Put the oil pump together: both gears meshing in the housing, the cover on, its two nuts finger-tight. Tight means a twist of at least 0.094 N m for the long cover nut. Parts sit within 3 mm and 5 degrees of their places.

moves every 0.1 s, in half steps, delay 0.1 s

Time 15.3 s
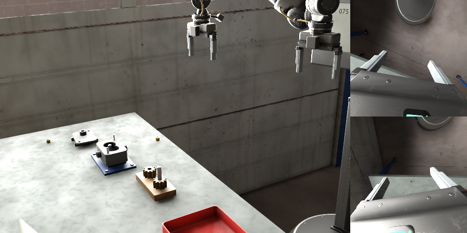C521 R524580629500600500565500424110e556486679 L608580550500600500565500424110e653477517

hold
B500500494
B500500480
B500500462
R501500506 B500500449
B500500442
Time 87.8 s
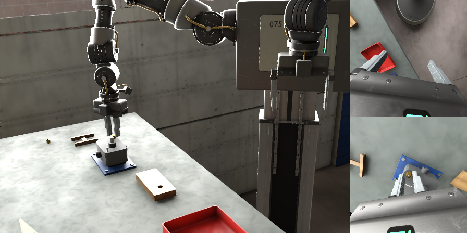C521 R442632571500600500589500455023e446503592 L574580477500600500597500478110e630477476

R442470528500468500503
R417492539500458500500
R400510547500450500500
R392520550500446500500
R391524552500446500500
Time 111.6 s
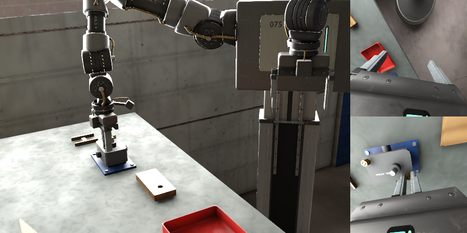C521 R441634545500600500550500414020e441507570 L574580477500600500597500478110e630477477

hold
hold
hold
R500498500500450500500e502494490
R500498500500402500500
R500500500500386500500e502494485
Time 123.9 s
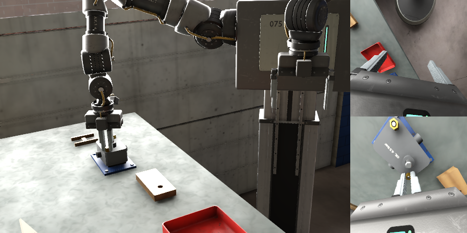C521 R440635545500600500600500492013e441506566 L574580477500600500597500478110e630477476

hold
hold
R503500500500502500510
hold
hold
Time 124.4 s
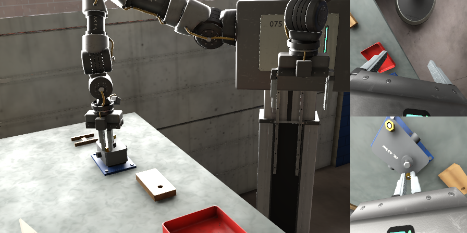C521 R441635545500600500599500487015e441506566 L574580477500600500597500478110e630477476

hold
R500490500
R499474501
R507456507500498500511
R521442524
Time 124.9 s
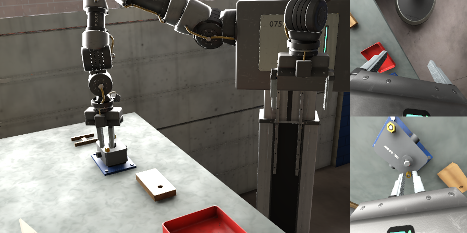C521 R441631545500600500599500487029e442503566 L574580477500600500597500478110e630477476

R539444543500500500517
R556456563e535446530
R564470575499500499513e531458534
R564480575e522472540
R550488560501500499500e513486536
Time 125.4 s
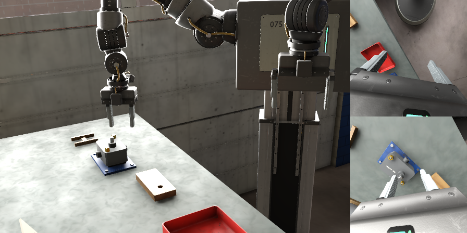C521 R454619560500600499599500487060e451489574 L574580477500600500597500478110e630477476

R533494540e508494525
R517498519
R507498505
R501500501
hold
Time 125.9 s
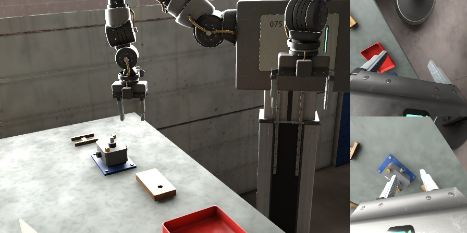C521 R460618568500600500599500487060e453486580 L574580477500600500597500478110e630477476

hold
hold
hold
hold
hold
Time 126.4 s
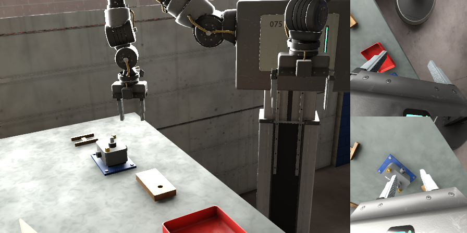C521 R460618568500600500599500487060e453487580 L574580477500600500597500478110e630477476

hold
hold
hold
hold
hold
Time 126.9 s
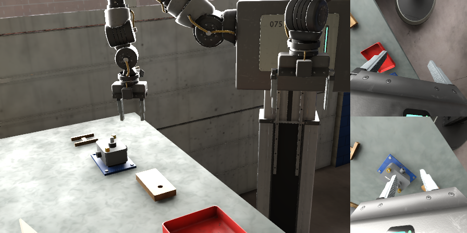C521 R460618568500600500599500487060e453487580 L574580477500600500597500478110e630477476

done
